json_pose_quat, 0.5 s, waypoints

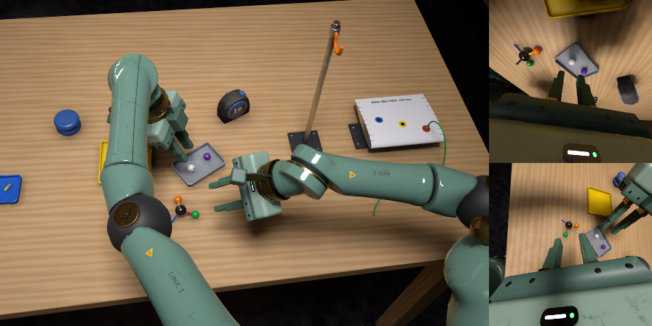R 499 268 112, 23 66 -72, 87 19 45, 32. L 631 331 75, -13 -40 -91, 95 -32 1, 24. Camera 18 312 962, 54 -9 -83, -8 -99 6
{"right": {"position": [0.499, 0.268, 0.112], "rotation": [0.098, -0.522, -0.766, -0.363], "gripper": 0.032}, "left": {"position": [0.631, 0.331, 0.075], "rotation": [0.128, 0.795, 0.568, -0.171], "gripper": 0.024}}

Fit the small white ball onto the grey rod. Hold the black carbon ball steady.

{"right": {"position": [0.518, 0.318, 0.047], "rotation": [0.253, -0.642, -0.563, -0.456]}, "left": {"position": [0.630, 0.329, 0.051]}}
